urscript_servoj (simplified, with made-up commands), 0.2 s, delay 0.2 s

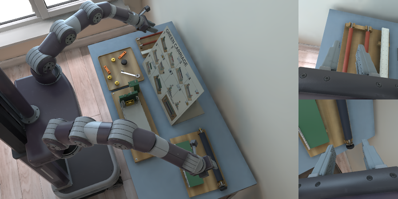R joints 33 54 2 71 27 31 40, 597 -480 170, 47 -3 -88, 88 -7 47, 56. L joints 26 67 10 61 90 17 72, 682 413 75, 70 1 -72, 1 -100 -1, 36. Torso joints 710. Base. Camera 266 -747 1474, 14 45 -88, 94 -34 -2
right: servoj([0.5827, 0.9415, 0.0430, 1.2379, 0.4745, 0.5359, 0.6989])
right: rq_move(103)
left: servoj([0.4461, 1.1742, 0.1741, 1.0647, 1.5662, 0.2948, 1.2496])
left: rq_move(157)
set_torso([0.710])
set_base([0.000, 0.000, 0.0000])

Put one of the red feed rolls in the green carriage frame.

right: servoj([0.5831, 0.9412, 0.0429, 1.2380, 0.4739, 0.5367, 0.6991])
left: servoj([0.4333, 1.3470, 0.1058, 0.9436, 1.5003, 0.3004, 1.3131])
